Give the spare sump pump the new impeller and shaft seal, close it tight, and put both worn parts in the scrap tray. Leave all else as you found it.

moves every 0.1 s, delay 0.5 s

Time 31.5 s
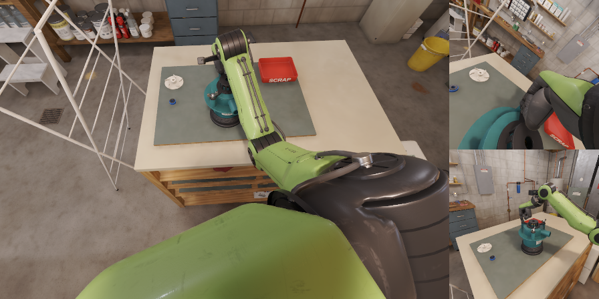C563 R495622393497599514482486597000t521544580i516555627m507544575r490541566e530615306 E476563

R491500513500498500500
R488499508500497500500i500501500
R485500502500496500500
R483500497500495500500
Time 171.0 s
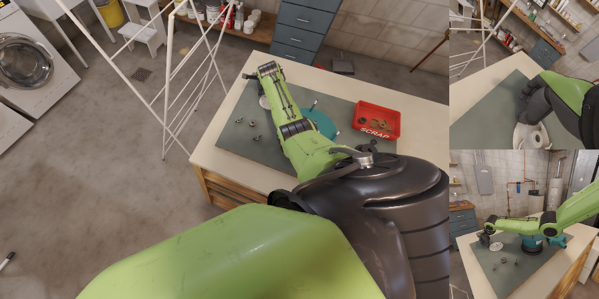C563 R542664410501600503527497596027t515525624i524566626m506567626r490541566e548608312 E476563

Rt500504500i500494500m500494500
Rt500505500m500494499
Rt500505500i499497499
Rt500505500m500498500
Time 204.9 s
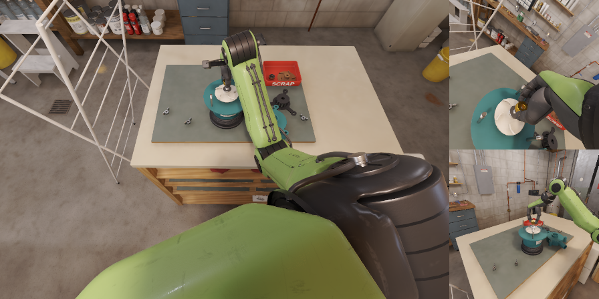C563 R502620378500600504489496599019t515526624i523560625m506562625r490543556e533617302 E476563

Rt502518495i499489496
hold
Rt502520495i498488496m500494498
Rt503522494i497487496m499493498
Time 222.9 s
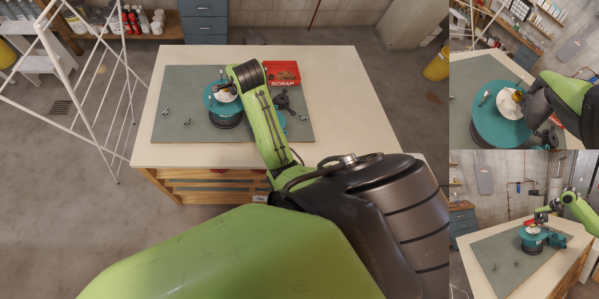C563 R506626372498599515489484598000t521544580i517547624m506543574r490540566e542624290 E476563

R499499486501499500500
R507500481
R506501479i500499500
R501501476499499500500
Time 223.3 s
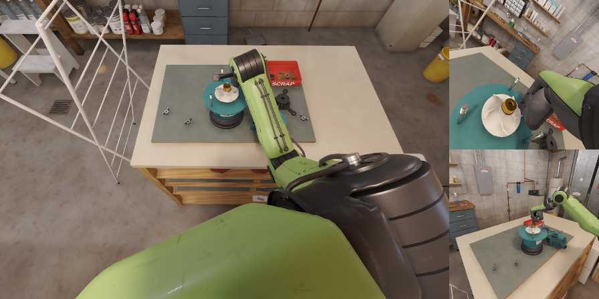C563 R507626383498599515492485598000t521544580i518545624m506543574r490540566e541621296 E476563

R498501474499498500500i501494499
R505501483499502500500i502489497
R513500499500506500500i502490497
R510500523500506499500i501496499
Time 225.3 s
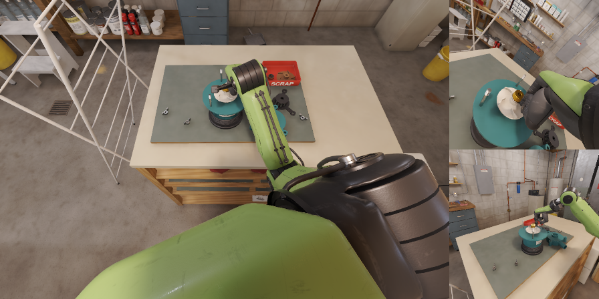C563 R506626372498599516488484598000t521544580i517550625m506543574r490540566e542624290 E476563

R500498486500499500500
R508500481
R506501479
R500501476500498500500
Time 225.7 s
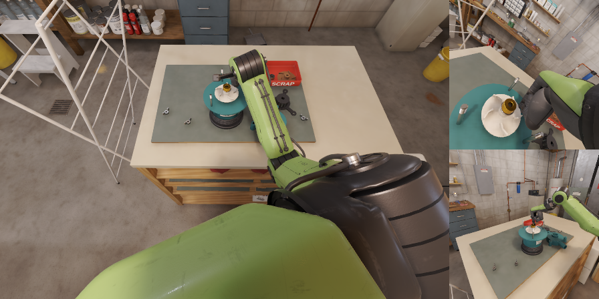C563 R507626383498599515492484598000t521544580i518546624m506543574r490540566e541621296 E476563

R497501474i501494499
R505501482499502500500
R512501499499506500500i502491497
R509500522500506500500i501493498
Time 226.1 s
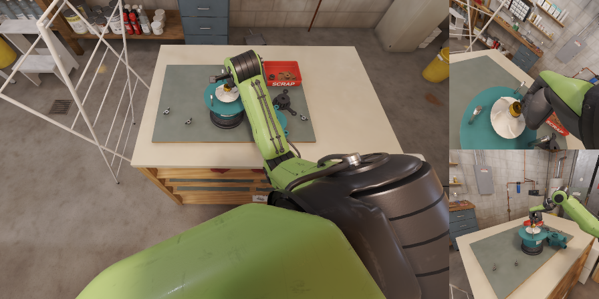C563 R505626380498599516488484598000t521544580i516552626m506543574r490540566e540622295 E476563

R503501537i500497499
R500500529500501500500i499500500
R499500511i500501500
Ri500502501
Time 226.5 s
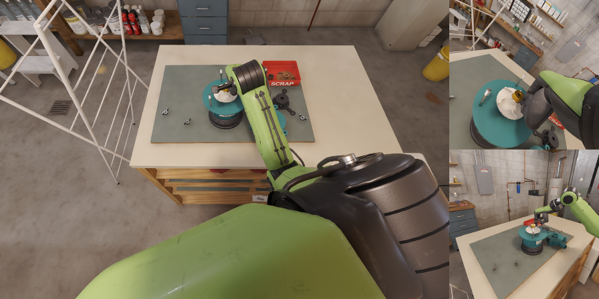C563 R506626372498599516488484598000t521544580i516553626m506543574r490540566e542624290 E476563

R500499498500500500500
hold
R501499500
R500492498
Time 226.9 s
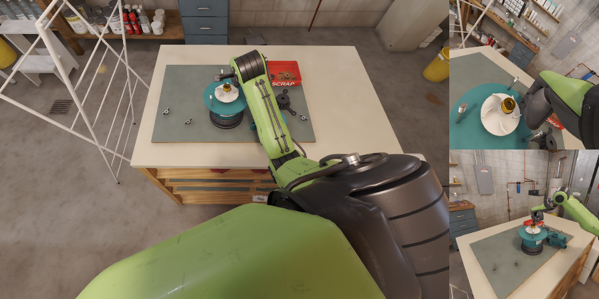C563 R509626382499599516494484599000t521544580i518546624m506543574r490540566e543621296 E476563

R501484494500501500500
R505478493500503500500
R511477493499505500500
R522483491498510500500
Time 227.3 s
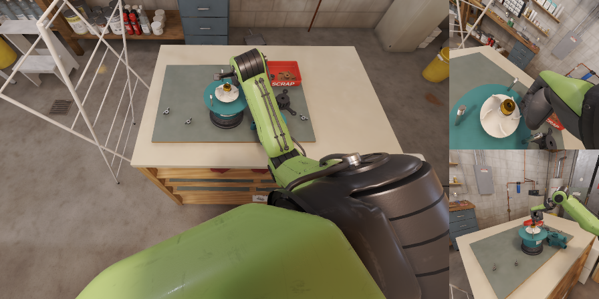C563 R509626383499599516494484599000t521544580i518547624m506543574r490540566e543621297 E476563

R533490487497514500500
R537497484496516500500
R537499484496517500500
R534502485497517500500
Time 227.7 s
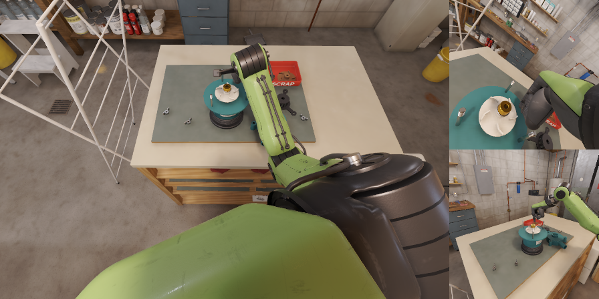C563 R510621381499599516496484599000t521544580i518547624m506543574r490540566e543620298 E476563

R533506486497517500500
R532516486497517500500
R531525487498515500500
R527535489498512500500
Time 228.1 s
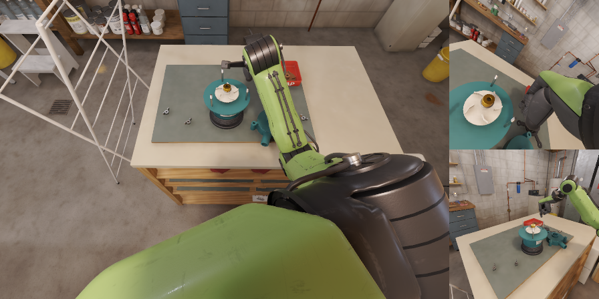C563 R522616376501599512513488598000t521544580i518547624m506543574r490540566e552618300 E476563

R521542491498508501500
R516545493499504501500
R513545494499502501500
R510539495499501501500
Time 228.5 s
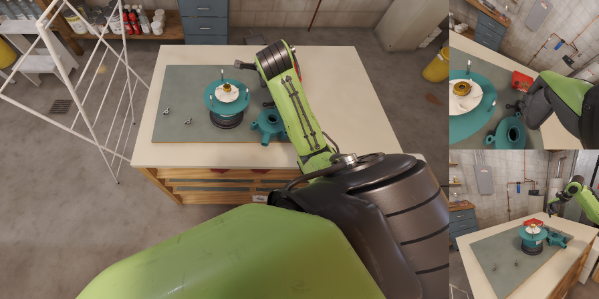C563 R536619369503600507537492592000t521544580i518547624m506543574r490540566e564616297 E476563

R508530496499500501500
R504517498
hold
hold
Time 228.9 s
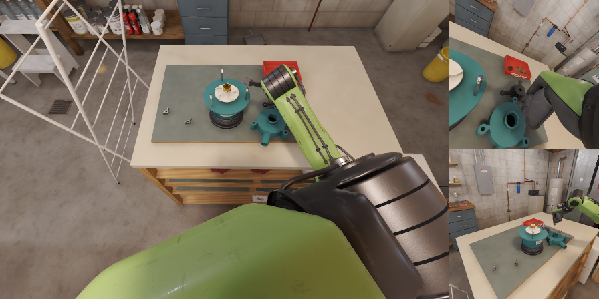C563 R545635365503600504549495587000t521544580i518547624m506543574r490540566e573617286 E476563

hold
R500500500
hold
Rt500500508i499509503m500500504
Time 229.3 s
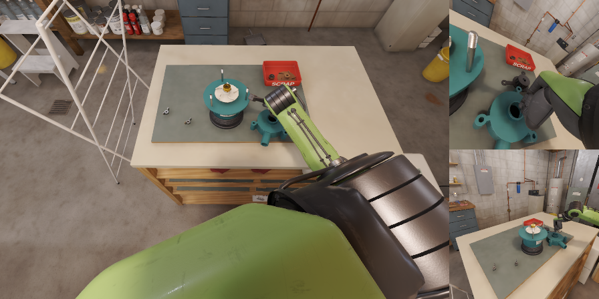C563 R548648364502600503550497587000t521544580i518547624m506543574r490540566e576618280 E476563

Rt498492529i499524505m499503520
Rt495467542i500544502m499523541
Rt495449532i504546498m500555543
Rt497456514i503533496m501551527
Rt499477501i504514498m501533508
Rt500490498i504510497m501516500
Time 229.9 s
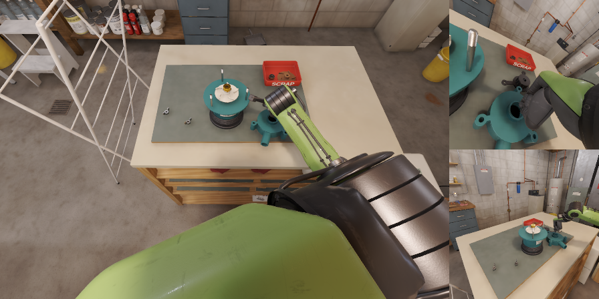C563 R548648364502600503549497587000t521544586i517552626m506543578r490540566e576618280 E476563

Rt500495498
Rt500496499
Rt499506501i501495501m500496500
R500502500500499500500t499517501i500485501m500488500
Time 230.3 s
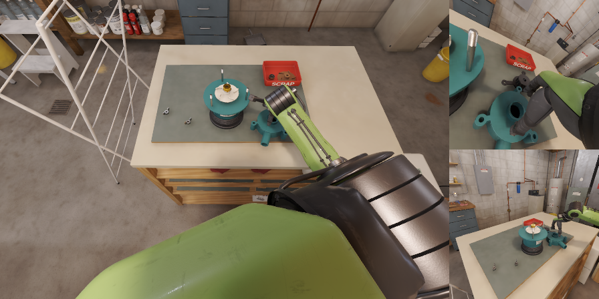C563 R548648364502600503549497587087t516495625i520599626m506595626r490540566e576618280 E476563

R500503500i500485501m500488500
R499503500500499500500t500511500i500489500m500488500
R499501500t500505500i500497500m500496500
Rt501521499i500490500m500488499r500500498
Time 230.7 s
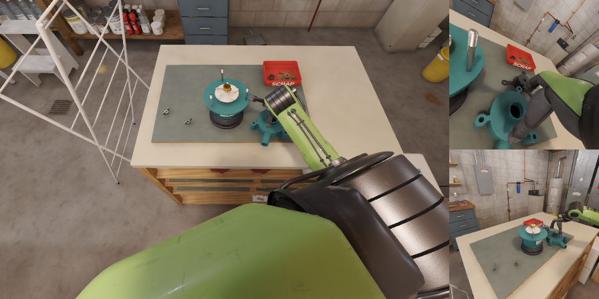C563 R549648364502600503549497587096t515488623i523605624m506605625r490540566e576618280 E476563

Rt500504500i500499500m500499500r500501500
Rt500496500m500499500r500500501
Rr500500501
R500499499i500501500
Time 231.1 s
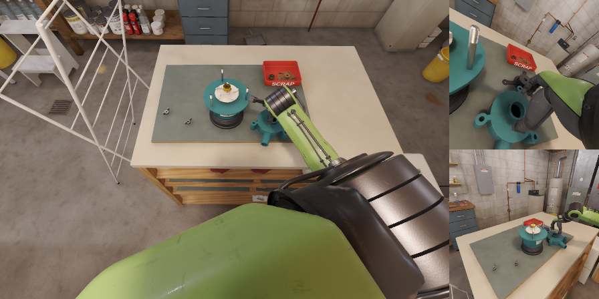C563 R548649364502600503548497587068t515506624i524588626m506590625r490540566e576618280 E476563

R499498499
hold
hold
hold
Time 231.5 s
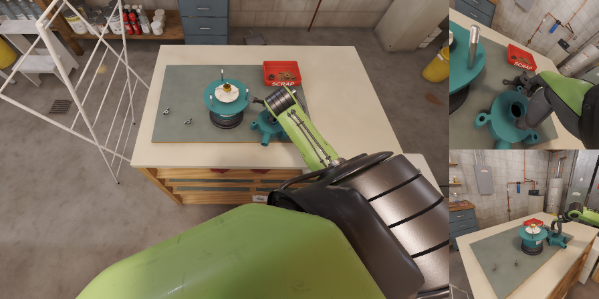C563 R548649364502600503548497588061t515511624i524586626m506587625r490540566e576618280 E476563

R500507501500498500500t500505500i500496500m500495500
R500514501500496500500
R500516500500496500500t500505500i500496500m500495500
R500512500500497500500t500504500i500495500m500495500
R500507500500498500500t500504500m500495500
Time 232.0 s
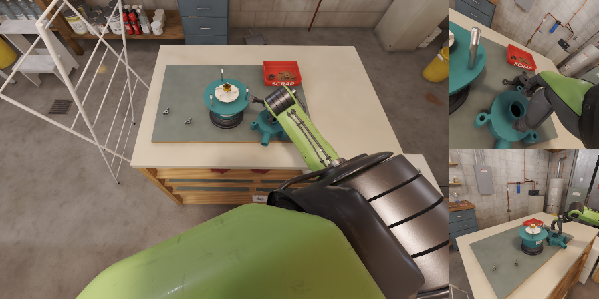C563 R548649364502600503548497587064t515508624i524587626m506587625r490540566e576618280 E476563

Rt500504500i500495500m500495500
Rt500504500i500495500m500495500
Rt500499500i500494500m500495500
Ri500494500m500495500
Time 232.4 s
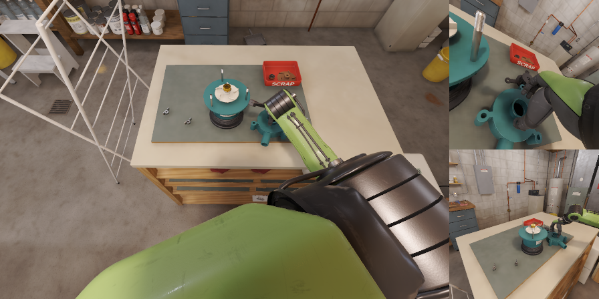C563 R548653364502600503545497589055t515512624i524583626m506582625r490540566e576619278 E476563

Ri500494500m501500500
Rt500502500i500499500m500499500
Rt501518497i499492498m500492497r500500498
Rt503533492i498485496m499485495r500500497
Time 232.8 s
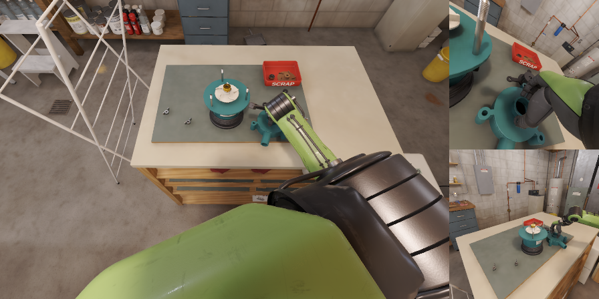C563 R548655364502600503543497590045t515516624i524577626m506575625r490540566e576619277 E476563

Rt503536489i498482495m499483494r500500497
Rt502529493i498485496m499486496r500500497
Rr500500497
Rm500486495r500500497
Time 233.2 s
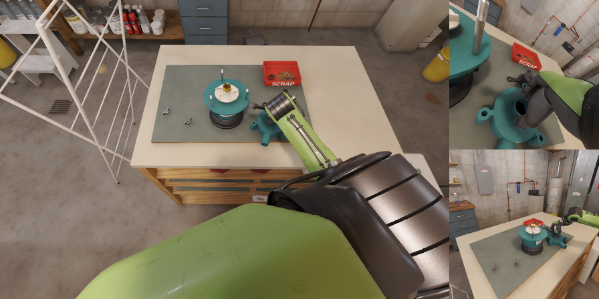C563 R548655364501600503543497590042t515516624i524572626m507573625r490540566e576619277 E476563

Rt502528492r500500497
hold
Rr500501497
R500499500
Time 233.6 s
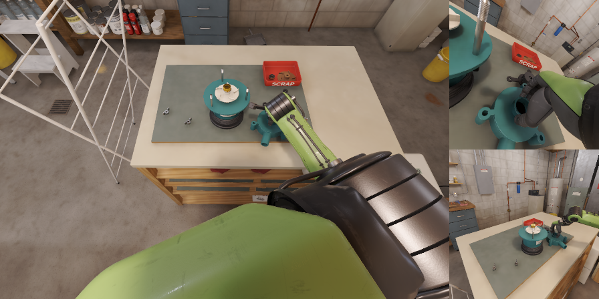C563 R548655364501600503543497590038t515518624i523571625m506572625r490540562e576619277 E476563

R500495500500501500500
R500490500500503500500r500501499
R499483500501504500500t502530492i499484496m499485495
R498477500501505500500t502534489i498482495m499483494r500501499
R498466499501506499500t503538487i498481494m499482493
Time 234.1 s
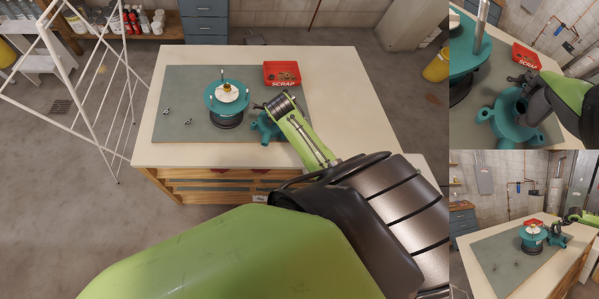C563 R548655364501600503543497590038t515518624i523571625m506572625r490541558e576619277 E476563

R498458500500506498500t504540485i498480493m500481492
R498452500500506498500
R498447500501506498500t504540486
R499446499502504497500
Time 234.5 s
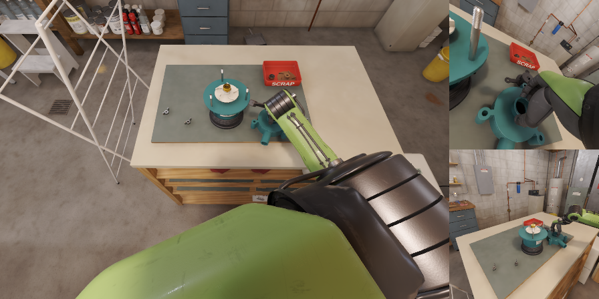C563 R548652364501600503546497589038t515518624i524571625m506572625r490542556e576619278 E476563

R499448498504500496500
R499451498507494495500
R497453498509490494500
R489457500509487495500
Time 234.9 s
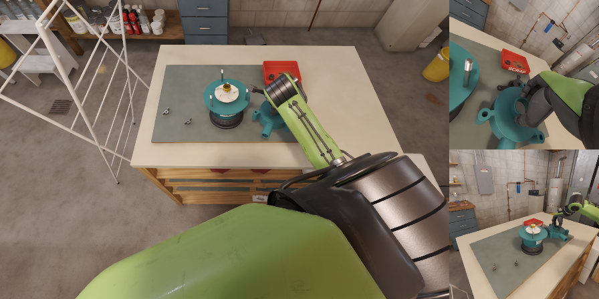C563 R548637364504600504554495584038t515518624i525570625m507572625r490543556e575616285 E476563

R478464504506485497500
R465477509501484500500
R456490513496483502500
R453497515493483502500
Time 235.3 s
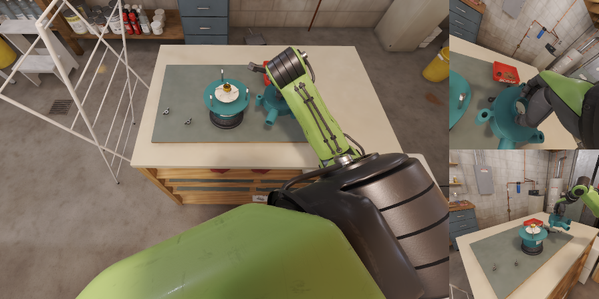C563 R548616364509599510553487584038t514518624i525570625m507572625r490543556e575611294 E476563

R453498515492483502500
R453497514491484502500
R453498513491484502500
R454499513493484501500
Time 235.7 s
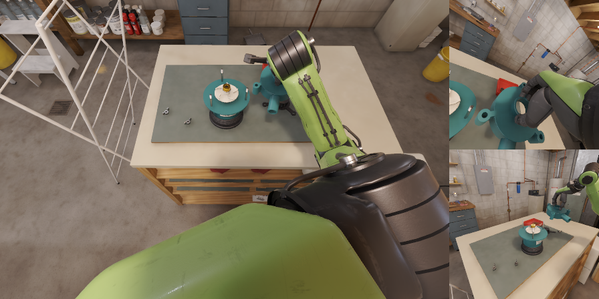C563 R540602366510597520534478591038t514518624i525570625m507572625r490543556e569610301 E476563

R457501512496484500500t505540485i496481494
R467507508499487500500
R479512504500492500500
R491510501500496501500
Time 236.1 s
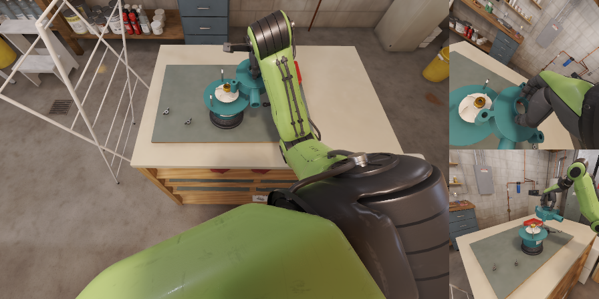C563 R521601372503599510512489599038t514518624i525570625m507572625r490543556e547612308 E476563

R497502500
hold
hold
R500498499500500500500
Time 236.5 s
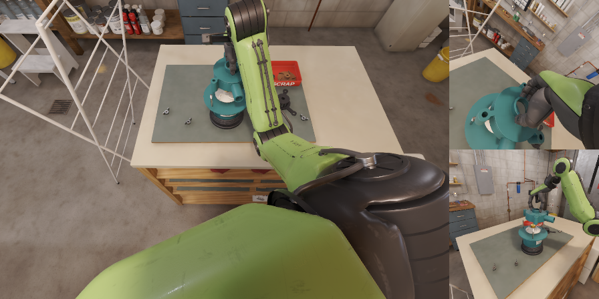C563 R504603377502600504490497599038t515518624i524570625m507572625r490543556e532611310 E476563

hold
R501498498
hold
hold
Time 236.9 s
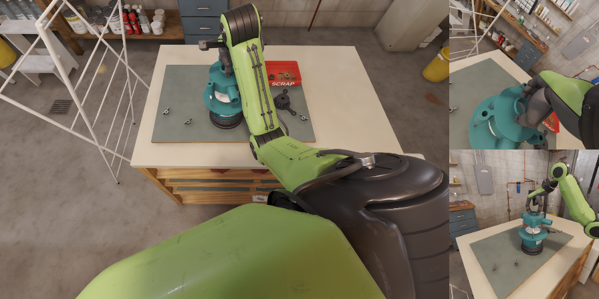C563 R501606378501600504486496599038t515518624i523571625m507572625r490543556e530612309 E476563

hold
R500501499
R500505498
R500506498
